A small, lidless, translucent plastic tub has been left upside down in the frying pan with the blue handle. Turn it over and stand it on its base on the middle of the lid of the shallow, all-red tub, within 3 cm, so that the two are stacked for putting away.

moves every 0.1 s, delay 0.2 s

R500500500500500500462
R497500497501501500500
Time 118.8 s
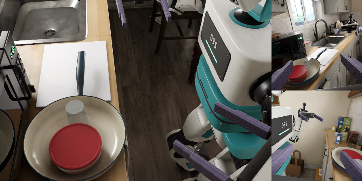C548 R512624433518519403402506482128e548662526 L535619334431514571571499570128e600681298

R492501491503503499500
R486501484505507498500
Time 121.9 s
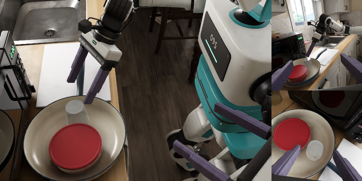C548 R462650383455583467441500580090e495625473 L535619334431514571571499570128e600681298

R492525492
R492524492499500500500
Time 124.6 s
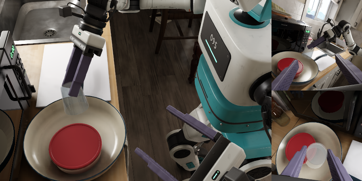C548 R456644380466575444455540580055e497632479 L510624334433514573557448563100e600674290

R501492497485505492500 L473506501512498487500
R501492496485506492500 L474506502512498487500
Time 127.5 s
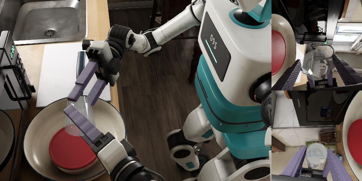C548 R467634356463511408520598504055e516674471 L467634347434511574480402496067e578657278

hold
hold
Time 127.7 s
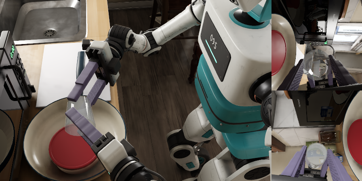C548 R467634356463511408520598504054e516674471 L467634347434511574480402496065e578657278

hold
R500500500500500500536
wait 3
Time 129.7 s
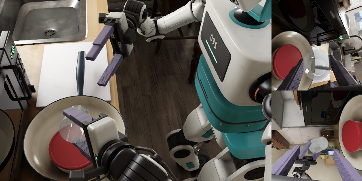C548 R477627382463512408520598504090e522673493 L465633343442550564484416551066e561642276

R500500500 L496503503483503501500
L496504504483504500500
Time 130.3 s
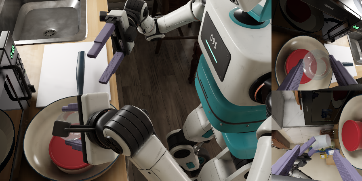C548 R477627383463512408520598504090e522673493 L463635345446570546490440579066e547634281

L496507505483503501500
L496509506482504501500
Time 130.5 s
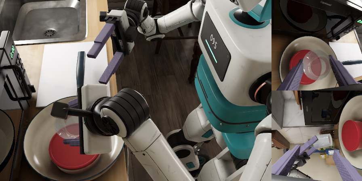C548 R477627383463512408520598504090e522673493 L462637346447576538493451587066e543631284

L496509506482504500500
L496510506483504500500
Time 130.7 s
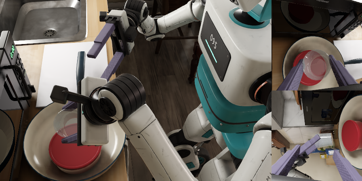C548 R477627382463512408520598504090e522673493 L461639347448581527496467594066e539629286

L497512506483504501500
L497515506484504501500
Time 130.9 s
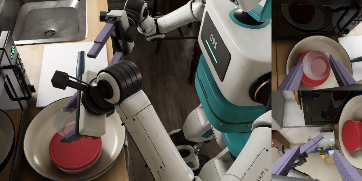C548 R477627383463512408520598504090e522673493 L460640348449584520498476597066e535627290

L497519505487503501500
L497520503491502500500
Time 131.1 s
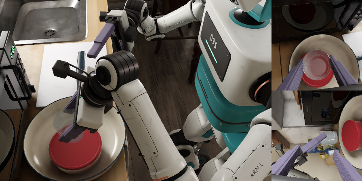C548 R477627382463512408520598504090e522673493 L460643350448585510501489599066e532626292

L498519502496501500500
L499513501
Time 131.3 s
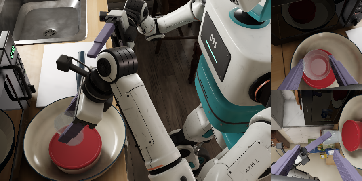C548 R477627383463511408520598504090e522673493 L459648351448586503503498600066e530627294

hold
hold
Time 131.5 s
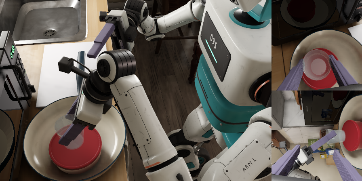C548 R477627383463512408520598504090e522673493 L458652351448586502504500600066e531628294

hold
L500501500
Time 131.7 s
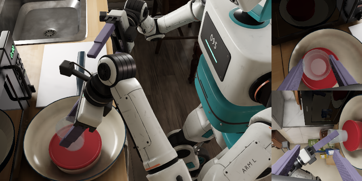C548 R477627383463511408520598504090e522673493 L459652351448586502504500600066e531628294

L500503500
L500505500
L500505500
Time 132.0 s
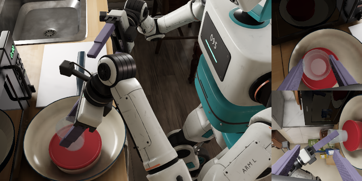C548 R477627383463512408520598504090e522673493 L459653351448586502504500600066e531628294

L500505500
L500505500
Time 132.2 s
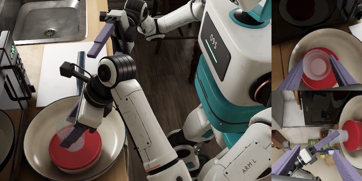C548 R477627383463512408520598504090e522673493 L459654351448586502504500600066e531629294

L500505500
L500505500
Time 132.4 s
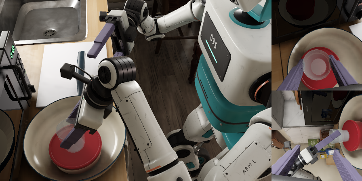C548 R477627383463512408520598504090e522673493 L458655351448586502504500600066e531630293

L500504500
hold
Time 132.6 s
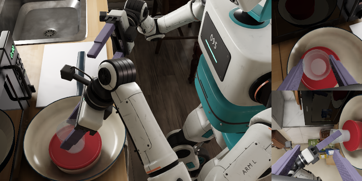C548 R477627383463512408520598504090e522673493 L458656351448586502504500600066e532630293

hold
L500504500
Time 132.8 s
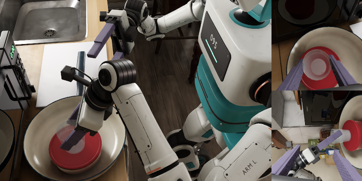C548 R477627383463511408520598504090e522673493 L458656351448585502504500600066e532630293

L501506500
L501508500
L500500500500500500500
hold
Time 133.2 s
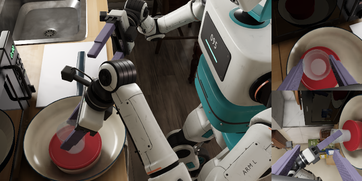C548 R478627383463511408520598504090e522673493 L458656351447585502504500600066e532630293

hold
hold
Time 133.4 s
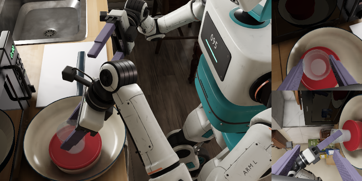C548 R477627382463512408521598504090e522673493 L458656351448585502504500600066e532630293

hold
hold
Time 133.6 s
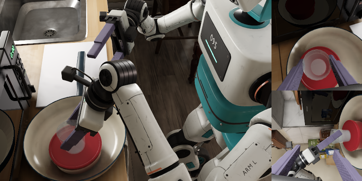C548 R477627383463512408520598504090e522673493 L458656351448585502504500600066e532630293

L500501500500500499534
hold
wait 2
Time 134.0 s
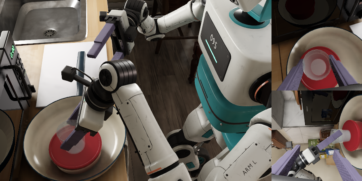C548 R477627383463511408520598504090e522673493 L458656351448585502504500600066e532630293

hold
hold
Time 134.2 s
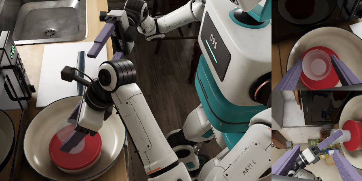C548 R477627382463512408520598504090e522673493 L458656351448586502504500600097e532630293

L500499500
L503495500
L507489500
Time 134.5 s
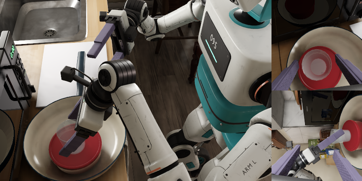C548 R477627382463512408520598504090e522673493 L458656351448586502504500600100e532630293

L511481499
L515475499
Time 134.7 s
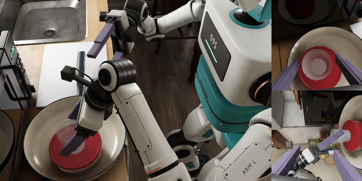C548 R477627382463512408520598504090e522673493 L459655351448586502504500600100e532629293

L519469499e502476496
Re500500499 L521465499e507464492
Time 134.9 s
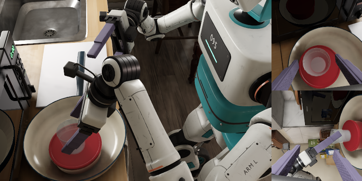C548 R477627382463511408520598504090e522673493 L462650351448586502504500600100e532627293

L520467499e511460490
L518472499e510466494
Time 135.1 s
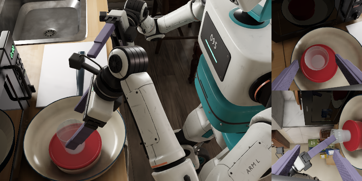C548 R477627382463511408520598504090e522673493 L466643351448585502504500600100e533619291

L513479499e506478498
L509485500e503487500
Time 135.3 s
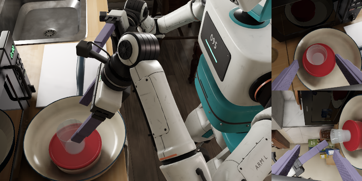C548 R477627383463511408520598504090e523673493 L471636350448585502504500600100e536611289

L504492500e503492499
hold
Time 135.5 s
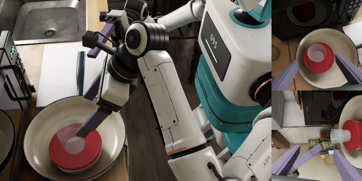C548 R477627383463511408520598504090e522673493 L473632350448586502504500600100e536609289

hold
L500500500
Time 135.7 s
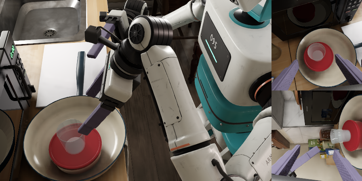C548 R477627382463512408520598504090e522673493 L474630350448586502504500600100e537608289

hold
hold
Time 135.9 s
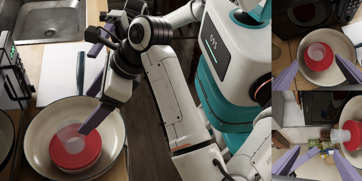C548 R477627382463512408520598504090e522673493 L474630350448586502504500600100e537608289

hold
hold
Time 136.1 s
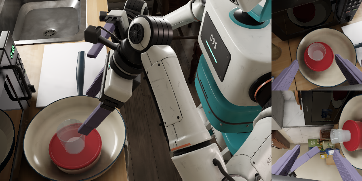C548 R477627382463511408520598504090e522673493 L474630350448586502504500600100e537608289

hold
hold
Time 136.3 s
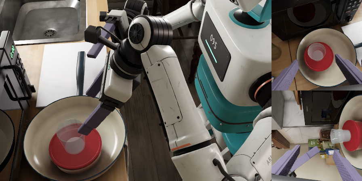C548 R477627382463511408520598504090e522673493 L474630350448586502504500600100e537608289

hold
